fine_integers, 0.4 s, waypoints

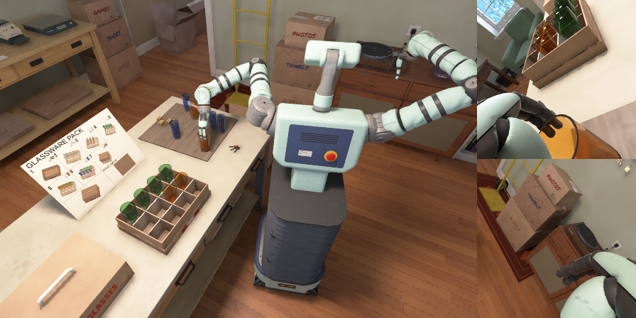R 430 -348 1153, 0 0 -100, 100 0 0, 81, tips 13 -10 103, 18 89 104, 3 90 105. L 171 517 887, 1 0 -100, 98 20 1, 49, tips 13 -9 105, 18 -71 106, 3 -70 105. Base. Camera -826 162 1768, 69 12 -71, 17 -99 -1
42972,-34811,115341,-22174,-22192,16,8060,1261,-1035,10330,1783,8898,10428,338,8962,10528,17051,51747,88711,19837,24299,92,4920,1262,-852,10476,1768,-7070,10575,313,-6993,10526,0,0,0

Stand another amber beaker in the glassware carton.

42958,-34818,115347,-22186,-22204,-2,8060,1258,-1031,10331,1784,8896,10429,337,8961,10529,16247,51932,90531,19835,24300,93,3420,1383,-2934,10162,1767,-5770,10375,413,-6293,10426,9,-8,1
